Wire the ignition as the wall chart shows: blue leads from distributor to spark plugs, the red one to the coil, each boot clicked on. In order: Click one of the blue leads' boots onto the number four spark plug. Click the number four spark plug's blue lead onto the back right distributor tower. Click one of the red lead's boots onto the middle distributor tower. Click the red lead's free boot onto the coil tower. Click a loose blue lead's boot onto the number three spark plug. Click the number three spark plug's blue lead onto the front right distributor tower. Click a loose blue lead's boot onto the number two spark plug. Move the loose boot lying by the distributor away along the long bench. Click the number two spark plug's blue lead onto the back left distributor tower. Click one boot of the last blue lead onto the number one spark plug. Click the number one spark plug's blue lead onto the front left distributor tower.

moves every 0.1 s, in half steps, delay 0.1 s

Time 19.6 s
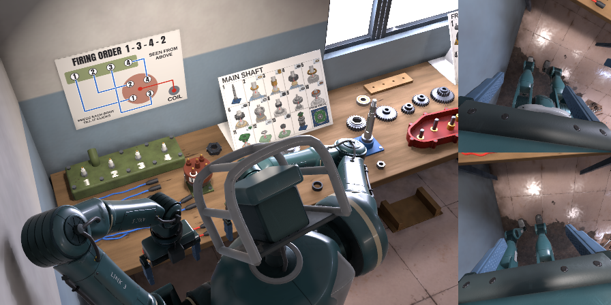C545 R507795477500600501585500553110e574758506 L463772429500600500585500553110e430671380

hold
R510500503500502500500e511488501 L503500501
R523500511500504500500e532476502 L505500502e494504506
R550500523500508500500e568474494 L508500506e489508510
R578502537500514500500e604476477 L508500506e489508510
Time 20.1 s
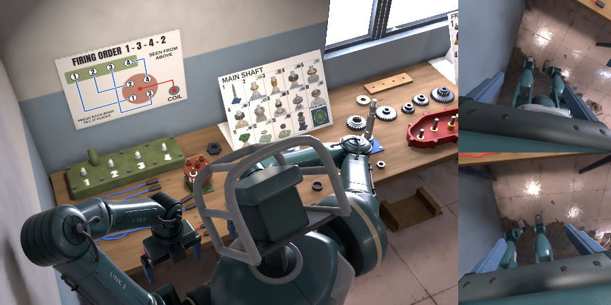C545 R513795479500600501586499551110e582754505 L464772430500600500585500553110e429672381

R598502545500518500500 L508500506e491508510
R610502549500520500500 L508500506e491506510
R614502550500520500500 L508500504e491508511
R612502551500520500500 L508500504e491506510
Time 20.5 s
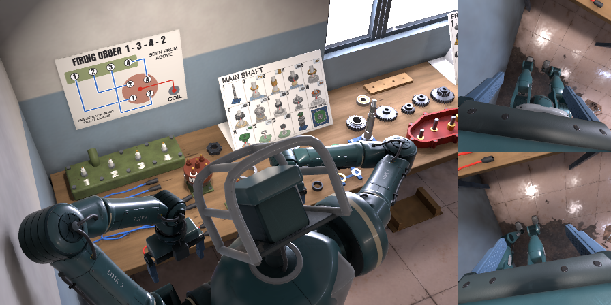C545 R536795489500600501593500538110e610747493 L466772431500600500585500553110e427674384

R612502551500520500500 L511500507e494506513
R614504550499520498500 L514500510e498506520
R615510547499520498500 L519500513e500506523
R617520540500520500500 L520500514e500506525
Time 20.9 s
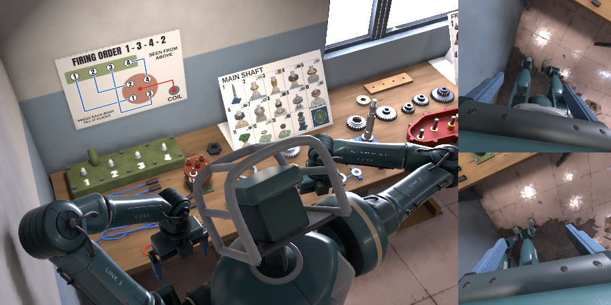C545 R557796498500600500597500525110e626739478 L468772433500600500585500553110e426675386

R613534527502520499500 L519500513e501506523
R608550514501520497500 L519500513e501506523
R591566494499520498500 L519500513e501508523
R574582477500520500500 L519500513500498500500e501508523
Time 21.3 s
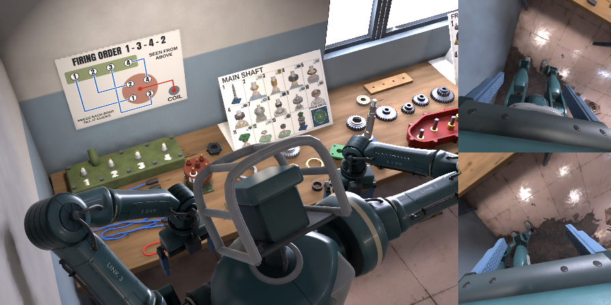C545 R583807502500600500600500509110e637728457 L473772436500600500585500553110e427676393

R557592462502520499500 L517500511e502506518
R541598448501520497500 L511500507e504502511
R526600438500520500500 L508500504
R517604433500520500500 L506500504
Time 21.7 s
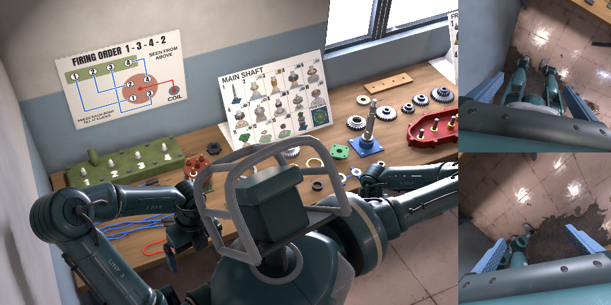C545 R592828492500600500600500493110e637726455 L476772437500600500584500554110e428677396

R512598435500518500500 L506500506
R508592438500518500500 L506500506
R509572451500514500500 L508500504
R505548466500510500500 L508500504
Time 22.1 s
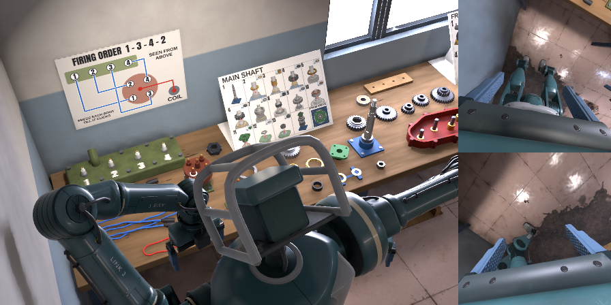C545 R594848479500600500598500481110e634732463 L477772438500600500584500554110e429677397

R502524482 L505500502
hold
hold
L500500500
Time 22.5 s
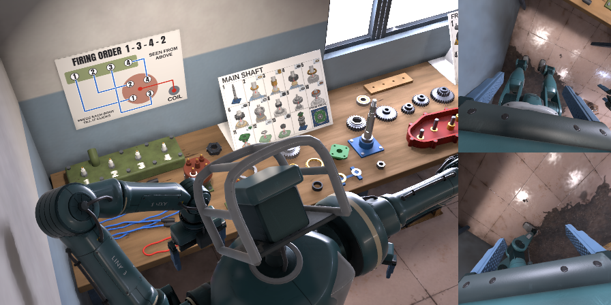C545 R594851477500600500598500478110e634734465 L478772439500600500584500554110e429677398

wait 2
B502498499
B506494498
R501502502 B510489496
B513485495
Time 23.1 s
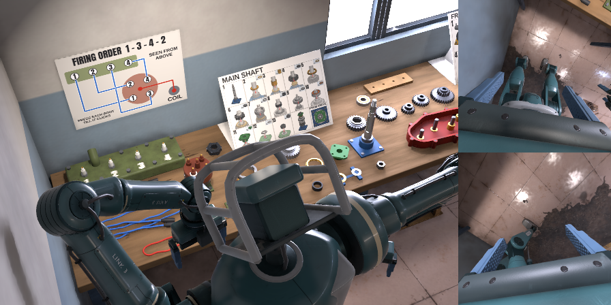C545 R595851479500600500598500478110e634734466 L478772441500600500585500553110e430677399

B516481493
B520478492
B523474491
B525471490
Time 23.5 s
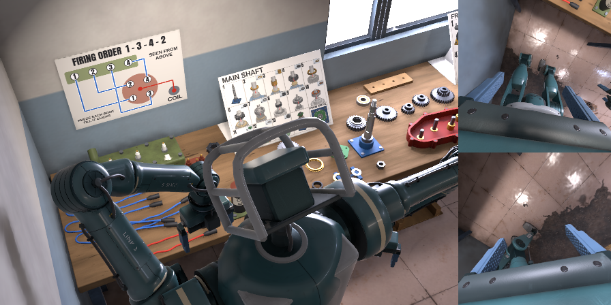C545 R601851490500600500597500475110e640734477 L484772455500600500586500551110e434677416

B527468489
B529466488
B531465487
B533463486
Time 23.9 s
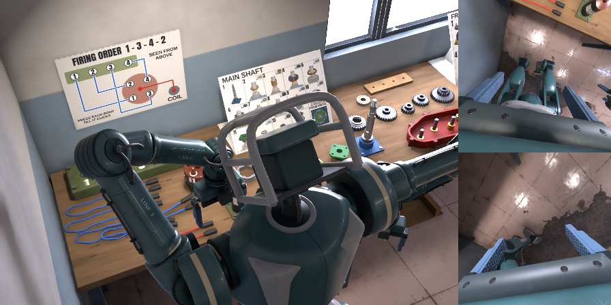C545 R611851506500600500596500472110e649734491 L492772475500600500588500548110e441677437

B534462486
B534461486
B533462486
B533462487
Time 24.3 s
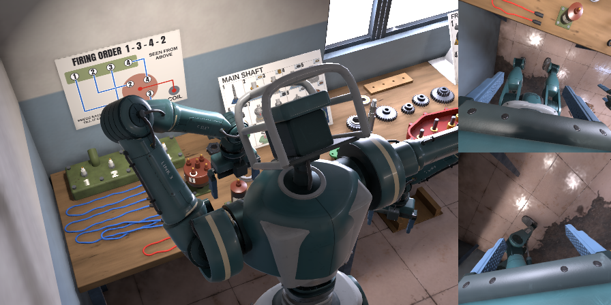C545 R622851523500600500595500468110e660734507 L502772498500600500590500544110e449677462

B532463487
B531464487
B530466488
B528468489
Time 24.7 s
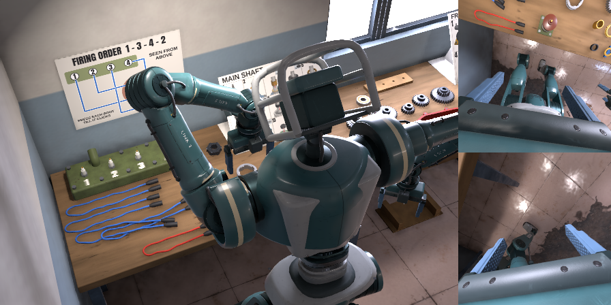C545 R633851539500600500593500464110e670734521 L512772518500600500591500541110e458677485

B526471489
B523474490
B520478492
B516481494
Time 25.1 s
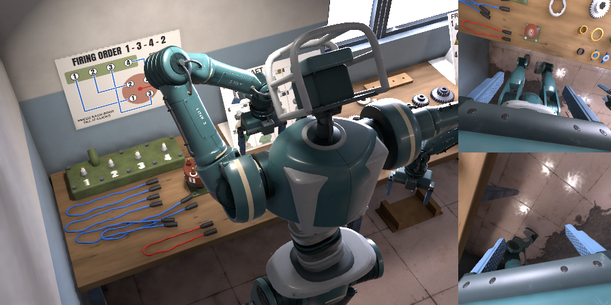C545 R642851551500600500592500462110e678734532 L520772533500600500592500538110e465677501

B513485495
B510489496
B506493497
hold
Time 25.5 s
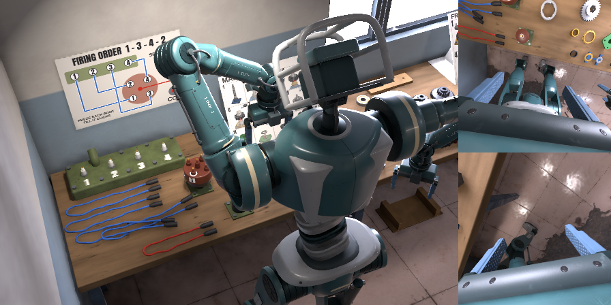C545 R646851556500600500592500460110e682734536 L524772540500600500593500537110e469677509

hold
hold
hold
hold
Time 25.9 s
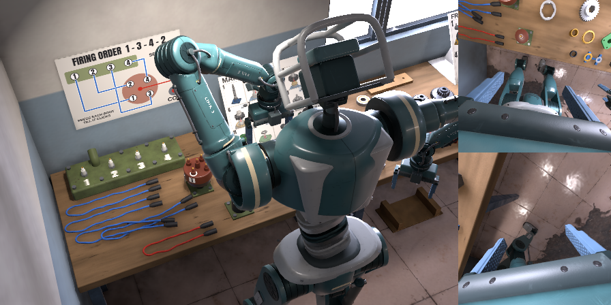C545 R646851555500600500592500460110e682734536 L524772540500600500593500537110e469677509

hold
hold
hold
R500508500e500508500 L500508500e500508500
R500522500e500522500 L500522500e500522500
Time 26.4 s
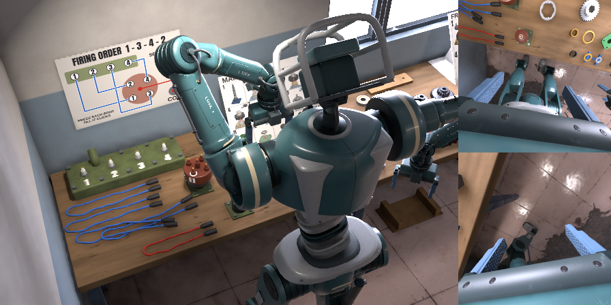C545 R646852555500600500592500460110e682734536 L524773540500600500593500537110e469677509

R500536500e500536500 L500536500e500536500
R500546500e499546503 L500546500e501542504
R500552500e499548509 L500552500e503544508
R500548500e498546507 L500548500e501542504
